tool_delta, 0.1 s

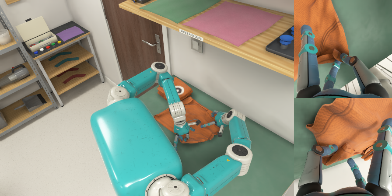R 247 1063 893, -29 74 61, -31 -68 67, 35, tips 0 -25 123, 93 0 112, 0 24 123, -96 0 108. L 56 1038 753, 12 98 -13, 71 -17 -68, 0, tips 0 1 124, 83 0 119, 0 -11 127, -75 0 122. Base. Camera 1895, -10 68 73, 99 14 0

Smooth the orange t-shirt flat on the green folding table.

R499506507500500500501t500499500i504500496m500501500r500500500 L500500500t500477483i502500498m500536471r500500500 B500500500
